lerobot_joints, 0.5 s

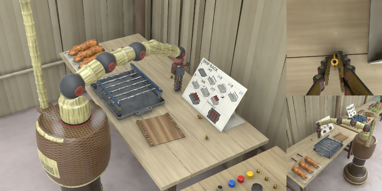R joints 4 78 6 33 0 62 -164, 869 -58 22, 1 0 -100, -35 -94 -1, 16. Torso joints 282. Base. Camera -868 -1259 1462, 61 53 -58, 66 -75 0
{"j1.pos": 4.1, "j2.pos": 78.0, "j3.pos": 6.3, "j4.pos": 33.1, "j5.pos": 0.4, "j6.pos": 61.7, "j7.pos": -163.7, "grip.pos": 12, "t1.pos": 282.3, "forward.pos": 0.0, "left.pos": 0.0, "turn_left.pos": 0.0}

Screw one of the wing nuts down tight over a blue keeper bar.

{"j1.pos": 4.0, "j2.pos": 74.5, "j3.pos": 7.3, "j4.pos": 35.8, "j5.pos": 0.4, "j6.pos": 61.6, "j7.pos": -163.6, "grip.pos": 7, "t1.pos": 282.3, "forward.pos": -0.1, "left.pos": -0.1, "turn_left.pos": 0.0}
